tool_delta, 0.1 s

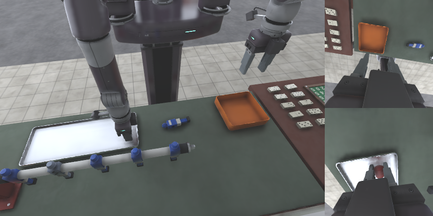R -147 566 319, 0 100 -1, 18 -1 -98, 27. L 295 336 435, 0 100 -1, -99 0 -16, 56. Base. Camera 1390, -1 78 63, 100 2 0

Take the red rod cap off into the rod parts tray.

R500501502500500500473 L500500500 B500500500
